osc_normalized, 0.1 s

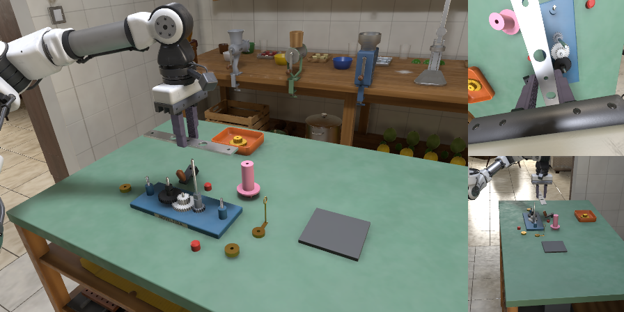R 618 -168 161, 1 0 -100, -98 18 -1, 30. Base. Camera 51 -495 458, 82 33 -47, 34 -94 -6

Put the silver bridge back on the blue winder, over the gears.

[-0.054, 0.009, -0.013, -0.001, -0.011, -0.001, 1.00, 0.000, 0.000, 0.000]
